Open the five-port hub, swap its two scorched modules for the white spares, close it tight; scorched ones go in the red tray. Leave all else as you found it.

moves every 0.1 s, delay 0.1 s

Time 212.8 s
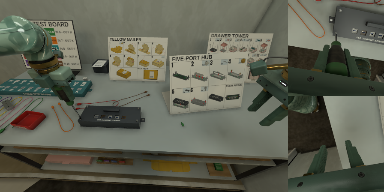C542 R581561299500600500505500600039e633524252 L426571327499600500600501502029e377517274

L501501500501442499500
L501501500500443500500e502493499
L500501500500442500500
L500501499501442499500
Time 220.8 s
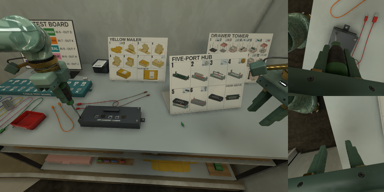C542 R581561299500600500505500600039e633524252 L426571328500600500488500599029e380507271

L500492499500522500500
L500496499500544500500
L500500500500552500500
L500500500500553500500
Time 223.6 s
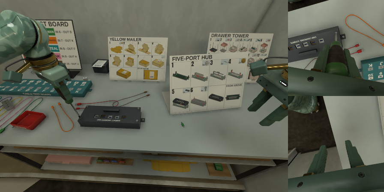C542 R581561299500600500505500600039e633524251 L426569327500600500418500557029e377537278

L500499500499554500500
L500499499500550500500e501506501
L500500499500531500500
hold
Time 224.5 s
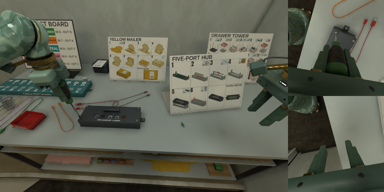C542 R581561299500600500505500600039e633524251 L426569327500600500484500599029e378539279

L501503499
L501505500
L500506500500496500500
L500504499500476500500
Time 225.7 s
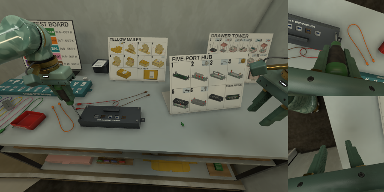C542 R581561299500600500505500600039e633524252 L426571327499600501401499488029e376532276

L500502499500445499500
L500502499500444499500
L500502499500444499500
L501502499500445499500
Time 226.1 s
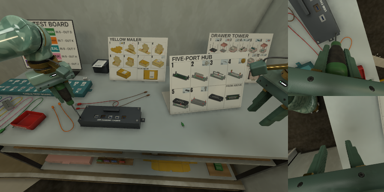C542 R581561299500600500505500600039e633524252 L426571327499600501443500418029e376528275

L501502500500444499500
L501502500500444499500
L500502500500444499500
L500502500500444499500e501489497
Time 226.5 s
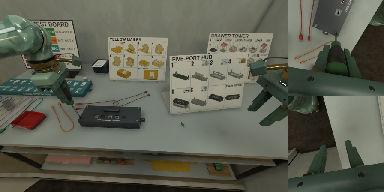C542 R581561299500600500505500600039e633524252 L426571327499600500524501403029e376524275

L500502500500445499500
L501502500501444499500
L501502500501444499500
L500502500501444499500
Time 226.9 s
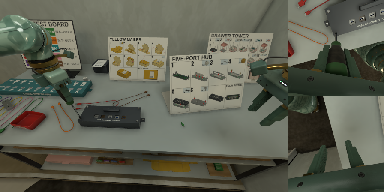C542 R581561299500600500505500600039e633524252 L426571327499600500589501454029e377519274

L500502500501444499500
L500502500501445499500e502487496
L500502500501445499500
L500502500500444499500
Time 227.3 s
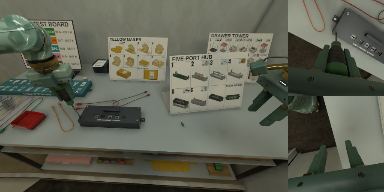C542 R581561299500600500505500600039e633524252 L426571327499600500593501537029e378514273

L500502500500444499500e501498500
L500502500500444500500
L499502499501446500500
L499502499501454500500
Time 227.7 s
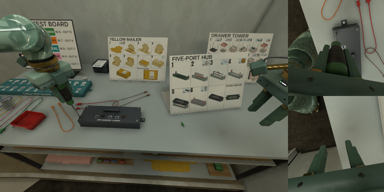C542 R581561299500600500505500600039e633524252 L426571327499600500534500594029e379510272

L500502500500463500500
L500502500499467500500e511476497
L500499499500476500500e514470495
L500494499500489500500
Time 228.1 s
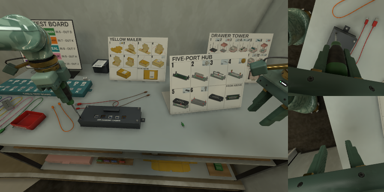C542 R581561299500600500505500600039e633524252 L426571328500600500479500598029e382503271

L501492499500512500500e496506500
L500495500500537500500e487528505
L499498500500552500500e487530505
L499500500499555500500
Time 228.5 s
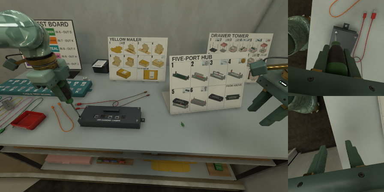C542 R581561299500600500505500600039e633524251 L426569327500600500512500599029e381505271

L500499499499555500500
L500499499500555500500
L500500500500555500500
L500500500500555500500
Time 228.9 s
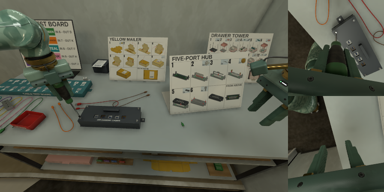C542 R581561299500600500505500600039e633524251 L426569327500600500583500556029e378513272

L500500499499554500500
L500500499499555500500
L500499500500556500500
L500499499500555500500
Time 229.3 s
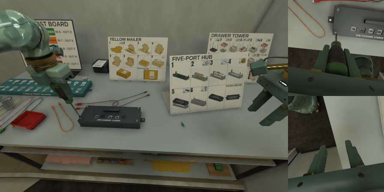C542 R581561299500600500505500600039e633524251 L426569327500600500597500475029e377518273

L500499499500555500500
L500500499500555500500
L500500499500555501500
L500499500500555501500e500504502
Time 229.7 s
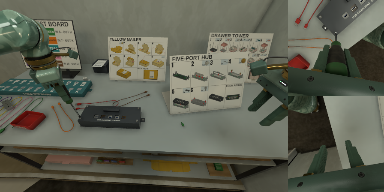C542 R581561299500600500505500600039e633524251 L426569327500600500544500410029e376523274

L500499500499556500500
L500499499499556500500
L500500499500555500500
L500500500500555500500
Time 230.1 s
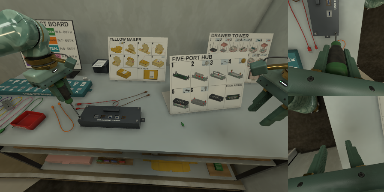C542 R581561299500600500505500600039e633524251 L426569327500600500461500408029e376526275

L500500500500555500500
L500499500500555500500
L500499499500541500500
L500499499500518500500
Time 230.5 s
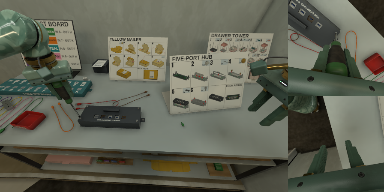C542 R581561299500600500505500600039e633524251 L426569327500600500406500466029e376531276

hold
hold
L500502500
L500504501
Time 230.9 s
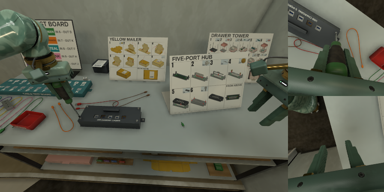C542 R581561299500600500505500600039e633524251 L426569327500600500404500474029e376532276

L500505500
L500506499500497500500
L500504499500477500500
L500502500500456500500
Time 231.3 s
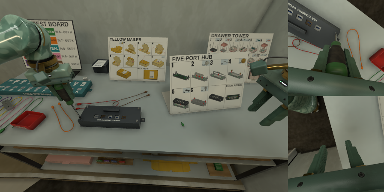C542 R581561299500600500505500600039e633524252 L426571327500600500406500467029e376533277

L500502500500446500500
L500502499500445500500
L500502499501444499500
L500502499501445499500
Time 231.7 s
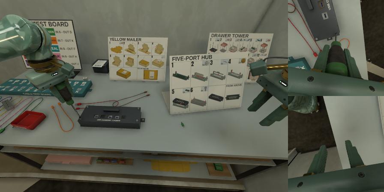C542 R581561299500600500505500600039e633524252 L426571327499600500458500409029e376529276

L500502500500445499500
L501502500500445499500
Re500501500 L501502500500444499500e501488498
L501502500501444499500
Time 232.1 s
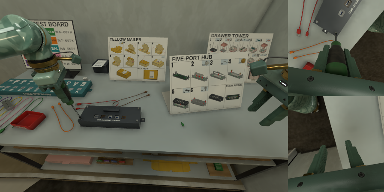C542 R581561299500600500505500600039e633524252 L426571327499600500539500408029e376525275

L501502500501444499500
L500502501501445499500
L500502501501444499500
L500502501501444499500
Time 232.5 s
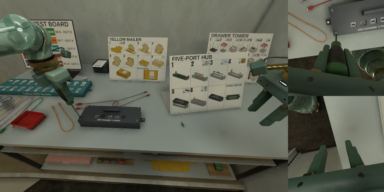C542 R581561299500600500505500600039e633524252 L426571327499600500595501468029e377520274

L500502500501445499500
L500502500501445499500
L500502500501445500500e503488498
L500502500501444500500
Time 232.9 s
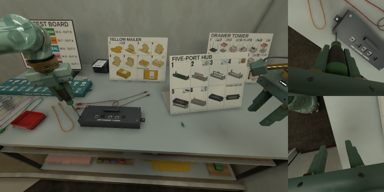C542 R581561299500600500505500600039e633524252 L426571327500600500587500550029e377516273

L499502500501444500500
L499502500501444500500
L499502500501445500500
L500503500500449500500e507482497
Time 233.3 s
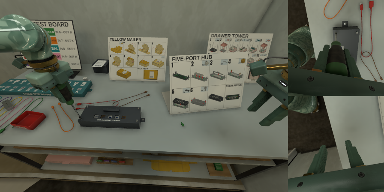C542 R581561299500600500505500600039e633525252 L426571328500600500520500598029e379510272

L499502500500468500500
L499503500500488500500
hold
hold
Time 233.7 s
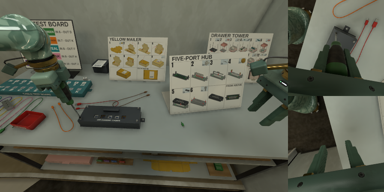C542 R581561299500600500505500600039e633524252 L426571328500600500482500598029e381505271

L500497500
L500493500500504500500
L500493499500524500500
L500496499500544500500
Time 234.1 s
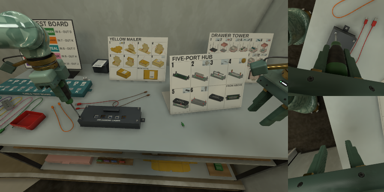C542 R581561299500600500505500600039e633524251 L426569327500600500489500599029e381505271

L500499499500553500500
L500500500500555500500e495518505
L500500500500556500500
L500499500499555500500
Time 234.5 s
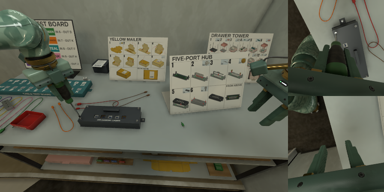C542 R581561299500600500505500600039e633524251 L426569327500600500565500576029e378511272

L500499499499555500500
L500500499500556500500
L500500499500556500500
L500499500500555500500
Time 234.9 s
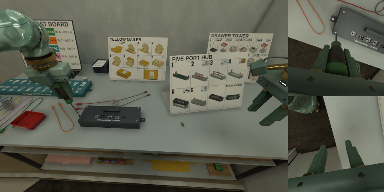C542 R581561299500600500505500600039e633524251 L426569327500600500600500500029e377517273

L500499500500555500500
L500500499500555501500
L500500499500555501500
L500499499499555500500
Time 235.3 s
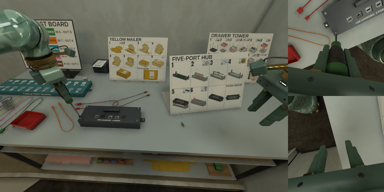C542 R581561299500600500505500600039e633524251 L426569327500600500566500425029e376522274

L500499499499555500500e500506502
L500500500500555500500
L500499500500556500500
L500500499500556500500
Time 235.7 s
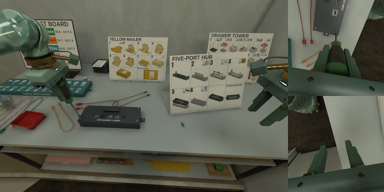C542 R581561299500600500505500600039e633524251 L426569327500600500487500401029e376525275

L500500499500555500500
L500499500500555500500
L500499500500556501500
L500500500500552501500
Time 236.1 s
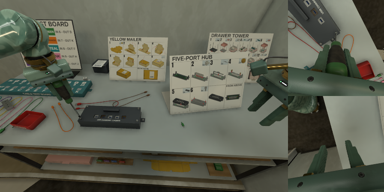C542 R581561299500600500505500600039e633524251 L426568327500600500417500445029e376530276

L500500499499532500500
L500499499500510500500
hold
L500499500500500500500
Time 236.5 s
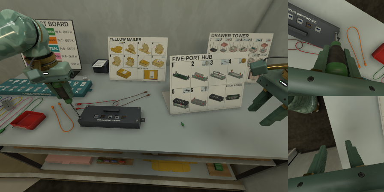C542 R581561299500600500505500600039e633524251 L426569327500600500402500481029e377533277

hold
hold
L500501499
L500503499
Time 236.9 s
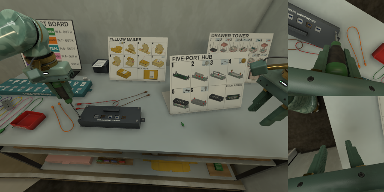C542 R581561299500600500505500600039e633524251 L426569327500600500402500481029e377533277

L500505500
L500507500500496500500
L500505499500478500500
L500502499501458500500
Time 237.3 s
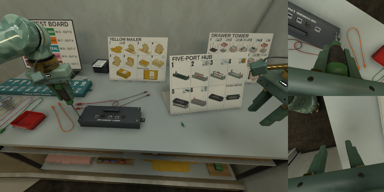C542 R581561299500600500505500600039e633524252 L426571328500600500403500474029e376534277

L500502500500449500500
L500502500500448500500
L500502499500447500500
L500502499501447499500
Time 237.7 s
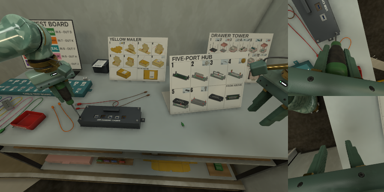C542 R581561299500600500505500600039e633524252 L426571327499600500448500415029e376530276

L500502499501448499500
L500502500500447499500
L500502500500447499500
L500502500500447500500
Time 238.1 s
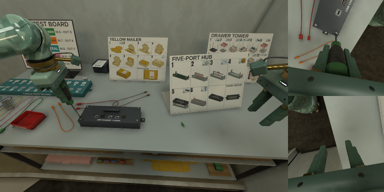C542 R581561299500600500505500600039e633524252 L426571327500600500525500403029e376526275

L500502500501447500500
L500502500501447499500
L500502500501448499500e502489498
L500502500501447500500
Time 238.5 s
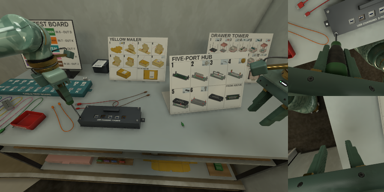C542 R581561299500600500505500600039e633524252 L426571327500600500587500451029e376522274

L500501500501447500500
L500500500501448499500
L500499500501447499500
L500498500501451500500
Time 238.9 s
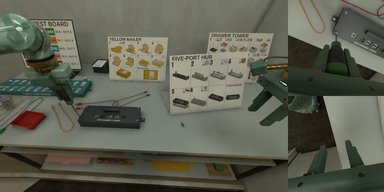C542 R581561299500600500505500600039e633524252 L426570327500600500596500528029e377517273

L500498500501471500500
L500498500500490500500
hold
hold
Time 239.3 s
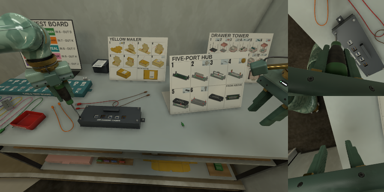C542 R581561299500600500505500600039e633524252 L426570327500600500579500561029e378514273

L500499499501503500500
L499498499501505500500
L499498500500506500500
L500498500499506500500
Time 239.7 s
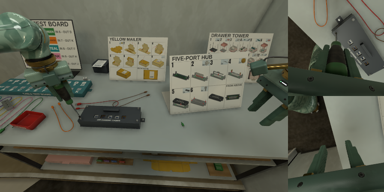C542 R581561299500600500505500600039e633524252 L425570327500600501582500557029e377515272

L500497499500505500500
L500494499500504500500
L500484500
L500476500
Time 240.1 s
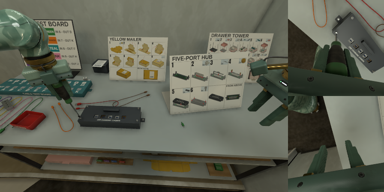C542 R581561299500600500505500600039e633524252 L425568327500600500586500552029e377515272

L501483499
L500494499
hold
hold
